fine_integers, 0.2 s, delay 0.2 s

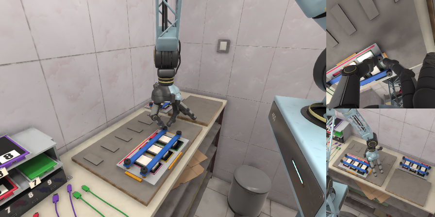R 525 -167 77, -1 0 -100, -68 -73 0, 11, tips 0 -18 176, 30 121 160, 0 16 178, -30 125 157. Camera 309 418 447, 33 -84 -43, -93 -37 1
52489,-16705,7737,29220,-11526,-120,1088,0,-1840,17579,3034,12141,15994,0,1578,17839,-3034,12477,15687

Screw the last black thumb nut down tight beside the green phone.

52772,-16729,7793,31395,1786,-95,1007,0,-1755,17544,3034,12517,15622,0,1640,17789,-3034,12469,15751
